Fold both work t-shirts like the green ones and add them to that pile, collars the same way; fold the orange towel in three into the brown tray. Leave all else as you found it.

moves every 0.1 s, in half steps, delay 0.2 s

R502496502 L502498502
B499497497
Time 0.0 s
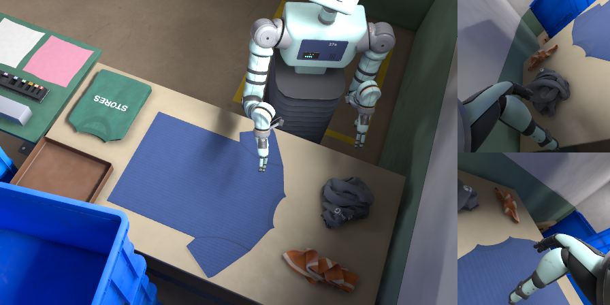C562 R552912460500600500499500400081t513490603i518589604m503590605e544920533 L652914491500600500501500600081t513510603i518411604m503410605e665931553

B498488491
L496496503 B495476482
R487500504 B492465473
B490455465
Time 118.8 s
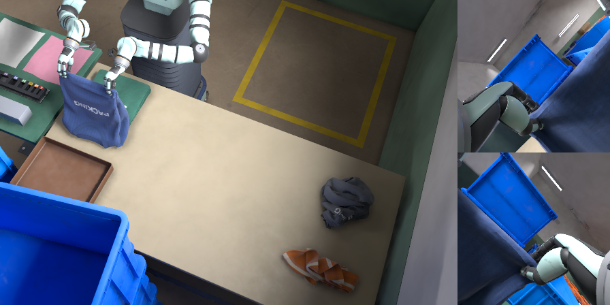C562 R348897545480585451468447421002t515524604i518540605m504538605e333907642 L396897526480585450532553578005t507479604i518463604m503460607e486885572

R511522526 L511524526
R509520521502500500500 L509520523
R507520521 L509518521502500498500
R508516519502500498500 L508516519
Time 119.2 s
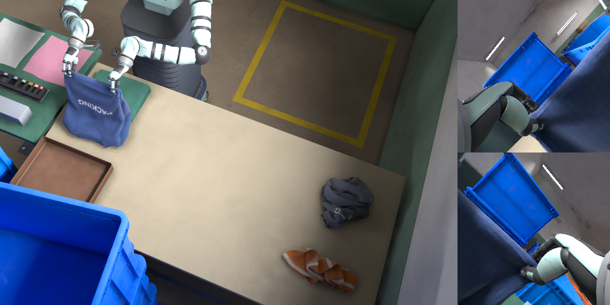C562 R351903551481586452468448421002t515524604i518540605m504538605e333913647 L398903532481586452532552579005t507479604i518463604m503460607e488890574

R506514515 L506514515
R504510513502500500500 L506512513
R505508511 L505508511e504500500
R503504506 L503504506
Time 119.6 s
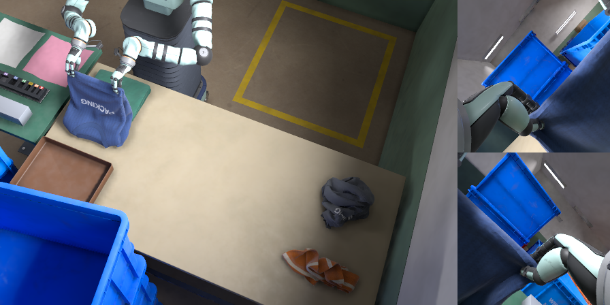C562 R352907554481586453467450420002t515524604i518540605m504538605e334916651 L400907535481586453532551580005t507479604i518463604m503460607e490893576

hold
hold
hold
hold
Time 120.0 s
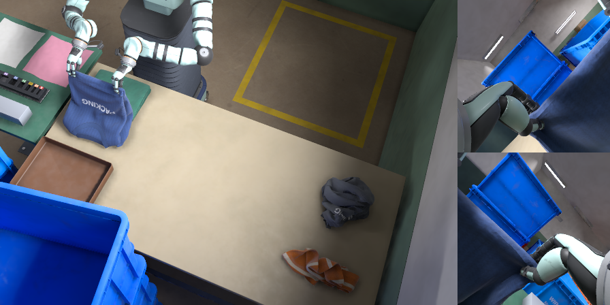C562 R352909555481587454468450420002t515524604i518540605m504538605e334917652 L400909536481586453532550580005t507479604i518463604m503460607e490894576

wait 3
R503496508 L505496509
R506496515 L508496515
R507498521 L509498521
R511500526e498506514 L513500526
R512502530e498508516 L514502530502500500500
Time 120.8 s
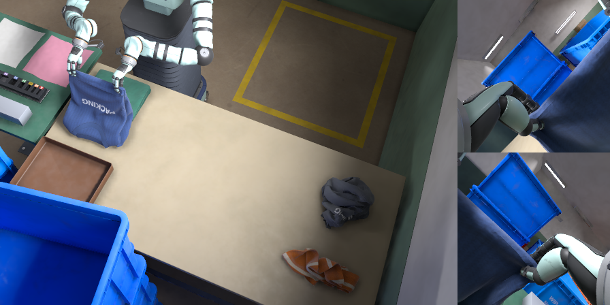C562 R353909557481587454468450420002t515524604i518540605m504538605e335917652 L401909537481586453532550580005t507479604i518463604m503460607e491894576

R512504534 L516504532
R513508538 L518506536
R515508540 L517508538
R517510540 L517510540e513516512
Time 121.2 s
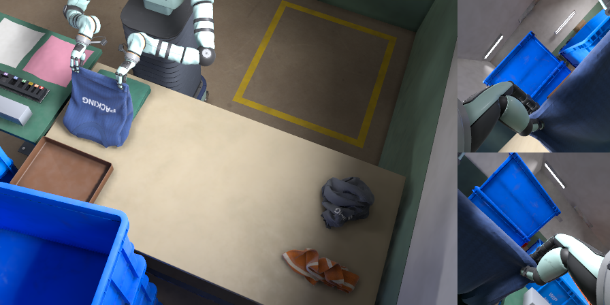C562 R355910563481587453468450420002t515524604i518540605m504538605e335920656 L404910543481587454532550580005t507479604i518463604m503460607e493897578

R517514540 L519514541e513516512
R515516538 L517516538
R514520536 L516520534
R512524534 L514524532
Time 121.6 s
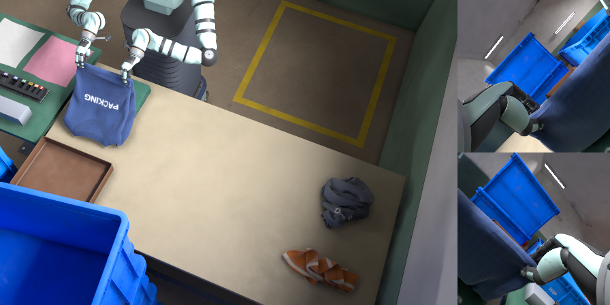C562 R359913571481586453468450420002t515524604i518540605m504538605e336924663 L407913552481587454532550580005t507479604i518463604m503460607e496901581

R512530532e498508534 L514530532
R512534532e496508534 L512534532
R512536530e498508536 L512536530
R511540528e498508536 L512538530
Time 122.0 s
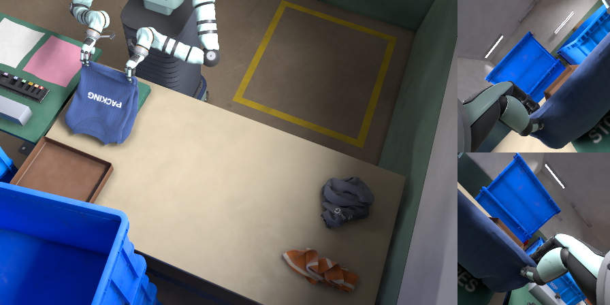C562 R362919578481587453468450420002t515524604i518540605m504538605e337927670 L410919559481587454532550580005t507479604i518463604m503460607e499907585

R511540528e498506536 L512540530
R511540528e500506534 L511542528
R511540528e500504534 L511538526
R511540528e500504532 L511538526
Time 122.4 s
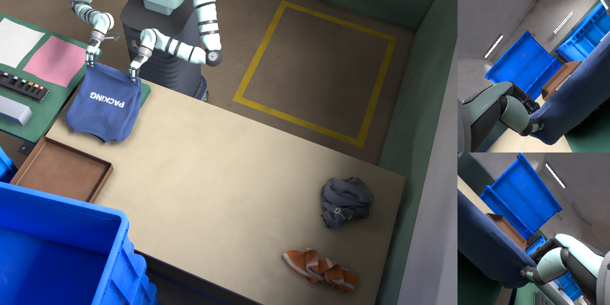C562 R364928584481586453468450420002t515524604i518540605m504538605e337929678 L413928565481587454532550580005t507479604i518463604m503460607e502911589

R511538526e500502530 L511538526
R509536525e501502528 L511538526
R509536525e501502526 L511538524
R509538523e501502524 L511536524
